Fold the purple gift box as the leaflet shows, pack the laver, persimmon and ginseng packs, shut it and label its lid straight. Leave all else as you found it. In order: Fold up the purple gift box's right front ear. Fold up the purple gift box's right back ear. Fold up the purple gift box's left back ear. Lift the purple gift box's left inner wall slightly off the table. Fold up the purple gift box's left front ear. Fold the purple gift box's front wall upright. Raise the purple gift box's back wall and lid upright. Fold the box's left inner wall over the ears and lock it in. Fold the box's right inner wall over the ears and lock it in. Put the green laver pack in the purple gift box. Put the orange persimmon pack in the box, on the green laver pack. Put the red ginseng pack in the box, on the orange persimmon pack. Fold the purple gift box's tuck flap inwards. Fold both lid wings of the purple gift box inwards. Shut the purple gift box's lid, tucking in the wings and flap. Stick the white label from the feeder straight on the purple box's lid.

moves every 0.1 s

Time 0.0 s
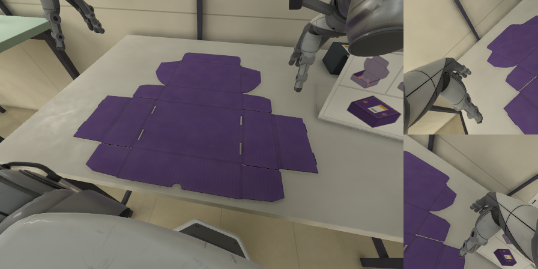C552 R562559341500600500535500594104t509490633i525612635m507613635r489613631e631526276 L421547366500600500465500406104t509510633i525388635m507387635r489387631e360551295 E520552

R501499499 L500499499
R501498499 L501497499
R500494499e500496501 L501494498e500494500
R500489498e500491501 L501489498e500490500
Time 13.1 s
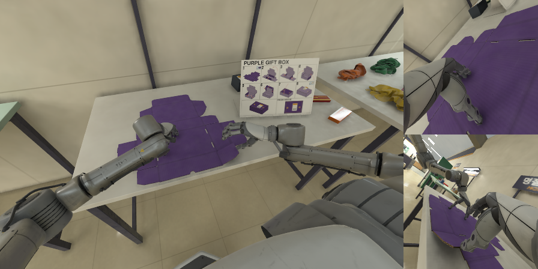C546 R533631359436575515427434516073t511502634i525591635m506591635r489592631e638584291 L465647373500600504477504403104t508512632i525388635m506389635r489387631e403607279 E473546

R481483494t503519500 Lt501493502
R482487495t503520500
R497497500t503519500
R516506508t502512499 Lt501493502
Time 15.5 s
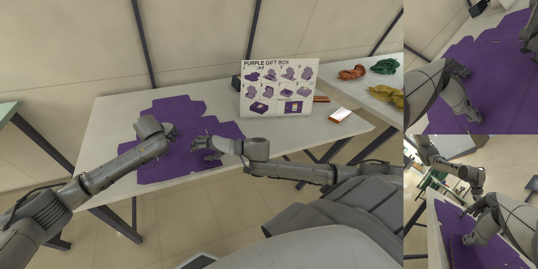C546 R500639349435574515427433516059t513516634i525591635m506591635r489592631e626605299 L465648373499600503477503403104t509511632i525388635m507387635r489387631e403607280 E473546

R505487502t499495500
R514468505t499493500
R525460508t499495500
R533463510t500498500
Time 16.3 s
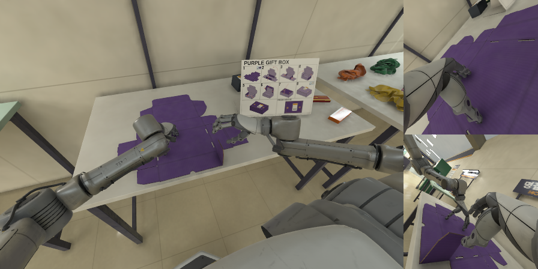C546 R524618358435574515428433516065t512510634i525591635m506591635r489592631e638581295 L466647373500600504477503403104t509511632i525388635m506387635r489387631e403607280 E473546

R510502548
R499508556
R495510559
R495511558
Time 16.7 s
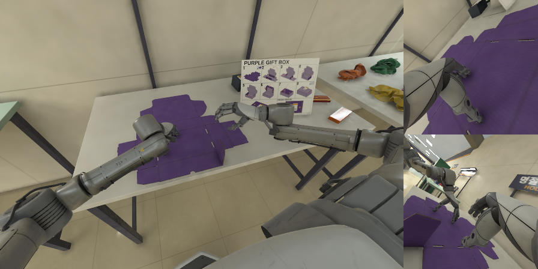C546 R526620377434574515428433516065t512510634i525591635m506591635r489592631e631582308 L466647373500600504477503403104t509511632i525388635m506387635r489387631e403607279 E473546

R495511558
R494511558
R494511558
R494511558
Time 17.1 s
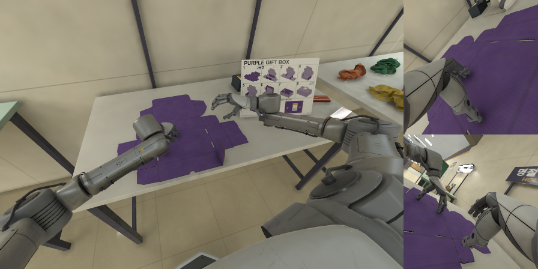C546 R524625405434574514428433516065t512510634i525591635m506591635r489592631e616587325 L466647373500600504477504403104t509511632i525388635m506387635r489387631e403607279 E473546

R494511558
R495511554
R497507534
hold
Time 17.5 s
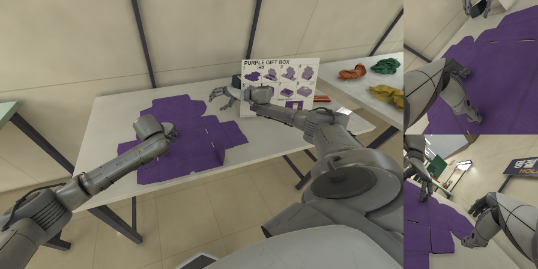C546 R522629425434574514428432516065t512510634i525591635m506591635r489592631e598591338 L466647373500600504477504403104t509511632i525388635m506387635r489387631e403607279 E473546

Lm501495501
hold
hold
hold
R498501501
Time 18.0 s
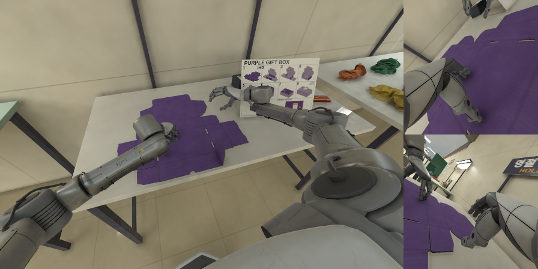C546 R522629426435574515428433516065t512510634i525591635m506591635r489592631e598591338 L466647373500600504477504403104t509511632i525388635m507387635r489387631e403607279 E473546

R498502501
hold
hold
hold
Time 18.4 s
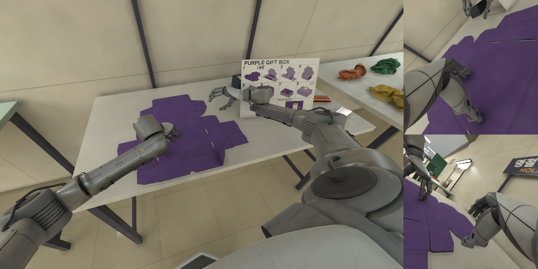C546 R522630426435574515428433516065t512510634i525591635m506591635r489592631e597591338 L466647373500600504477504403104t509511632i525388635m507387635r489387631e403607279 E473546

R499509500500503500500 Lm500495500
R498519499500506500500
R497523497500507500500
R497522497500506500500
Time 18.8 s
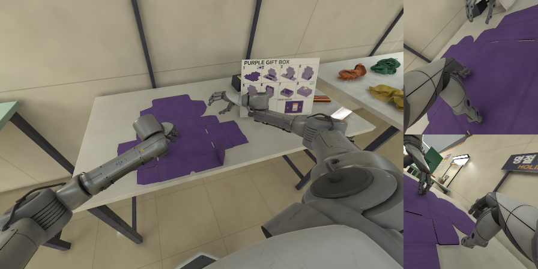C546 R521636426436574520429433521065t512510634i525591635m506591635r489592631e598595336 L466647373500600504477503403104t509511632i525388635m506387635r489387631e403607279 E473546

R497518498
R496514499
R492508498500501500500 Lm501496501
R489503497
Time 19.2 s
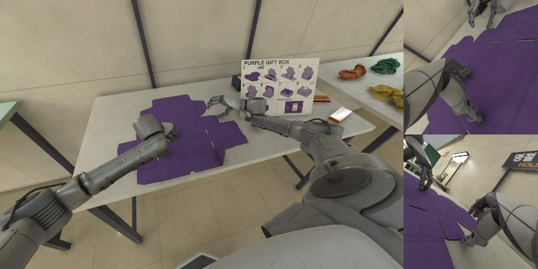C546 R519641425436574522430433523062t512513634i525591635m506591635r489592631e597599334 L466647373500600503477503403104t509511632i525388635m506387635r489387631e403607279 E473546

R488501497
R489500497t500497499
R490497496
R492492496t500503500
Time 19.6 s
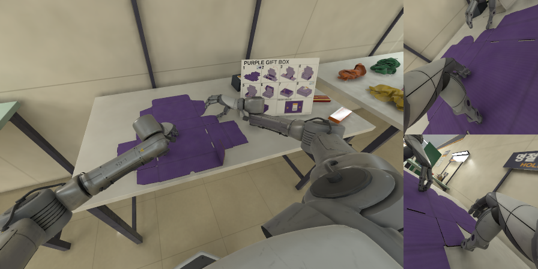C546 R516640424437575522429434523071t511504633i525591635m506591635r489592631e598598334 L466647373500600504477504403104t509511632i525388635m506387635r489387631e403607279 E473546

R493487497
R493484497t501509500
R491482497t502512500
R488481496t502514500
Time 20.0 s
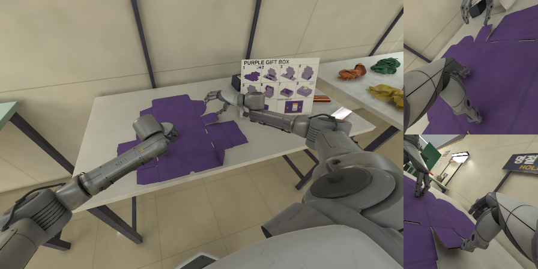C546 R515633424438575522429434523073t511502633i525591635m506591635r489592631e600594334 L465647373499600504477503403104t509511632i525388635m506387635r489387631e403607279 E473546

R485481495t502515500
R481483494t503516500
R478486493t503517500
R480490494t503518500
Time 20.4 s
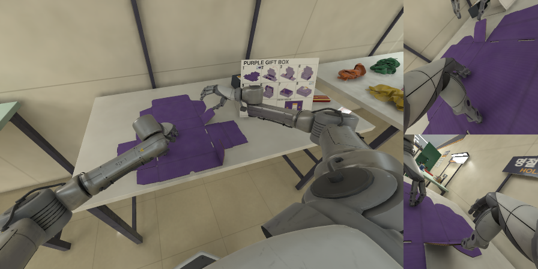C546 R510624422438575522428434523064t512511633i525591635m506591635r489592631e602590336 L465647373499600504477503403104t509511632i525388635m506387635r489387631e403607279 E473546

R496499499t503516500
R516510507t501507500
R531521511t499495501
R534532510t498490501
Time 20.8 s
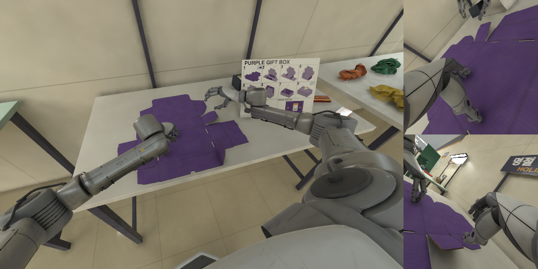C546 R518630424437574522430433523056t513519634i525591635m506591635r489592631e602591335 L466647373500600503478503403104t509510632i525388635m507386635r489387631e403607279 E473546

R521536506t498490500
R504533501 Lm501497501
R492520498
R487507497
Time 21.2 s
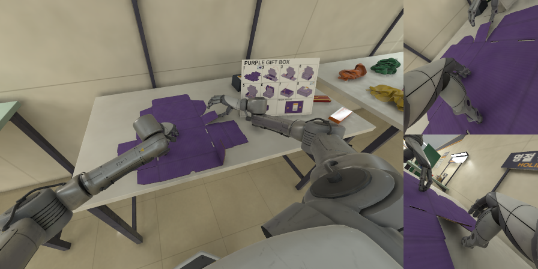C546 R519641425436574522430433523064t512511634i525591635m506591635r489592631e598598334 L466647373500600504478503403104t509511632i525388635m506387635r489387631e403607279 E473546

R483500495 Lm501497501
R479496494
R476483493
R474470493 Lm501498501
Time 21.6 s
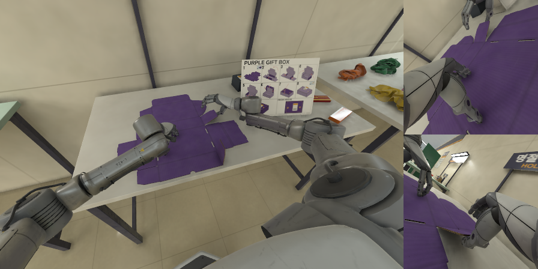C546 R512638423436574522430433524064t512511634i525591635m506591635r489592631e598598334 L466647373500600504478503403104t509511632i525388635m506387635r489387631e403607279 E473546

R470469491
R465476489
R461487488
R459499488
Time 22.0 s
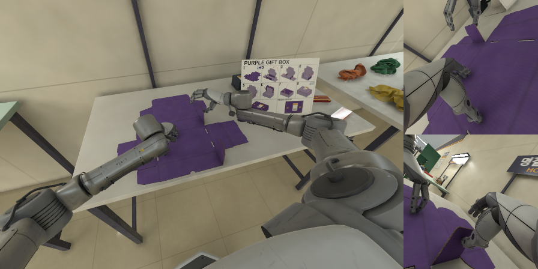C546 R497628418437574522430433524065t512510634i525591635m506591635r489592631e598594336 L466647373500600504478503403104t509511632i525388635m506387635r489387631e403607279 E473546

R461512489
R466521490t500502501
R473528492
R481529495
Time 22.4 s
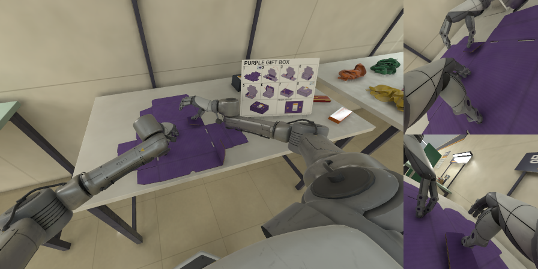C546 R482637414436574522430433523064t512511634i525591635m506591635r489592631e590602337 L466647373500600504478503403104t509511632i525388635m506387635r489387631e404607279 E473546

R490519497t500501500
R497508499 Lm502498501
Rt499495500
Rt499493500
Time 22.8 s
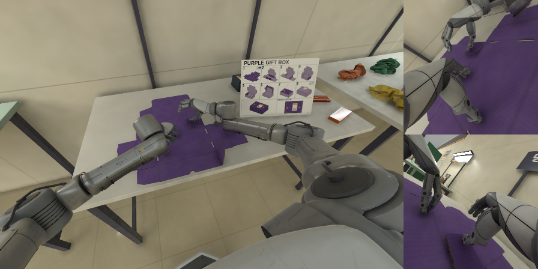C546 R481639414437574522429433523058t513517634i525591635m506591635r489592631e587604337 L466647373499600504478503403104t509511632i525388635m506387635r489387631e403607279 E473546

Rt499492500 Lm502499501
Rt498491500
R498503499t498490500r500499500 L500511499t501491503i500502501m501501501r500502500
R505487501t498486500i500503500m500503500r500503500 L500492499t502489502i500505500m500506500r500505500
R514468504t497481499i500507500m500507500r500507500 L499470499t502486501i500508500m500509500r500508500
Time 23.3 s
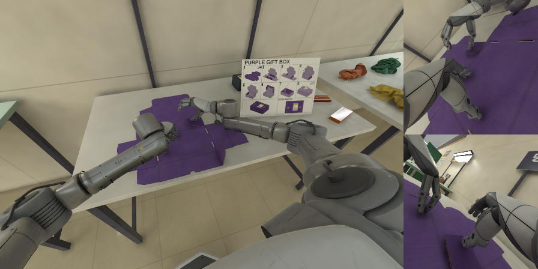C546 R483635413437575522429433524070t511506634i525593635m506593635r489593631e589602336 L466645372500600502478502403094t510502634i525393637m507390635r489391631e404606278 E473546

R524457505t497481498i500510500m500510500r500510500 L492457502503503498500t502489500i500508499m500511500r500510500
R528460499499501499500t498486498i500510500m500511500r500510500 L481460504507506496500t501492500m500511500r500510500
R518474482494506491500t499494500i500510500m500510500r500510500 L465476510512510493500i500506499m500511500r500510500e468491483
R505487467489511482500t500498501m500510500r500510500 L454490515516513490500t501495500i500505500m500505500r500505500
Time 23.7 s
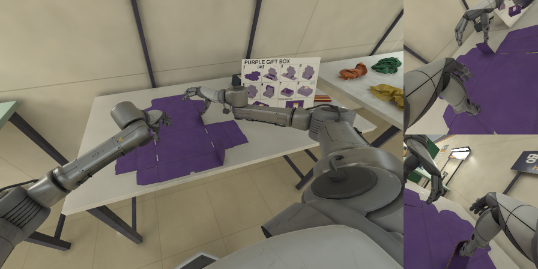C546 R491623410445581520426441532100t509490633i525607635m507606636r489607632e600587336 L456631376508599514468516407073t512493634i525402635m507405635r489404631e393600276 E473546

R499494464489512481500t500499501i500507500m500508500r500508500 L454498515516513490500i500506500m500505500r500505500
R500496468491511484500 L460499513514511492500t500501500i500501500m500501500r500504500
R502497471491509486500 L466500512513510493500t501485499i500510500m500506499
R503497473491509486500i500501500 L468499512513510493500t500499500i500503500m500502500
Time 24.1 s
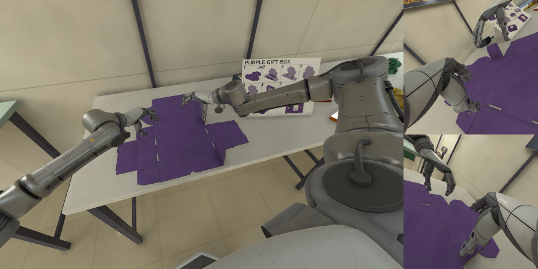C546 R492622398466593516422462549104t509490633i525612635m507613636r489613632e603554342 L442631382522593530457536417064t512488634i525407635m507408635r489408631e383599267 E473546

R502498474492509486500e475439510 L467499511512509493500t500490499i500507500m500504500
R501499473492509485500e474451508 L465499511512508494500t499506500i500498500m500499500e490482501
R501503475492508485500e475465507 L464498513512508494500m500499500e505503503
R500508478493507487500e475477508 L465498513513510494500e521522508
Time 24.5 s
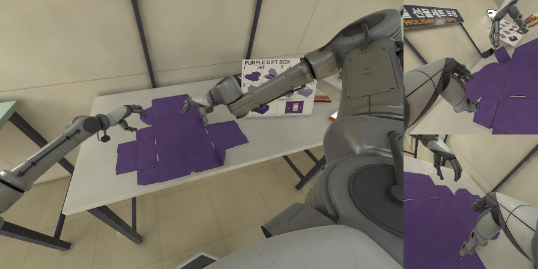C546 R494622387486599508424484563104t509490633i525613635m507613636r489613632e595534344 L428630389534584542451554431061t512487634i525410635m507409635r489408631e379594266 E473546

R499513480493506488500e474485509 L466499513513511493500e532523517
R499521485495504491500e477498511 L476499508510509494500e527511519
R499532490e485518511 L491500502505504497500
R500540494e490532511 L499499499502501500500
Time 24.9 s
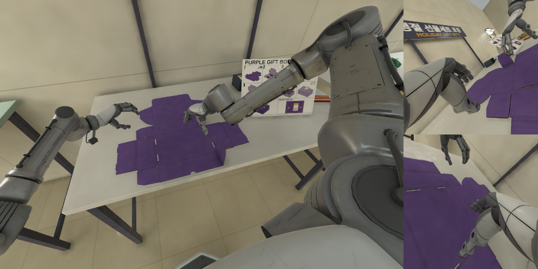C546 R495633380499600501428498569104t509490633i525613635m507613636r489613632e588533348 L419630393546574548449567446064t512489634i525409635m507409635r489408631e388600271 E473546

R500542496e491535510
R500536499e494533507
R499526499e494524505
R499518499e497519503
